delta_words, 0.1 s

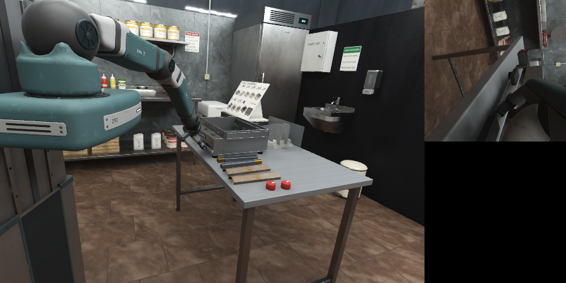R -32 382 1183, 55 81 22, -37 0 93, 29, tips 17 16 124, 17 74 125, 7 45 63. Base. Camera 1205, 2 29 96, 100 -6 0

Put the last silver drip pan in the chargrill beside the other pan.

R right 6 away 2 tipright 1 close 15t502535490i502467489m500500500
